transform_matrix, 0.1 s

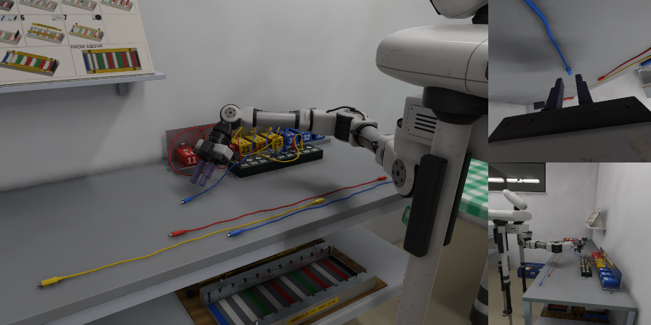R 748 292 51, -26 66 -71, -93 -37 0, 24. Base. Camera -209 723 511, 79 -49 -36, -52 -85 0
matrix: 0.263 -0.928 -0.265 0.748 -0.656 -0.373 0.656 0.292 -0.707 0.001 -0.707 0.051; gripper: 0.024
base: 0.000 0.000 0.000

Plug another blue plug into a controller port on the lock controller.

matrix: 0.264 -0.928 -0.265 0.741 -0.656 -0.374 0.656 0.314 -0.707 0.001 -0.707 0.040
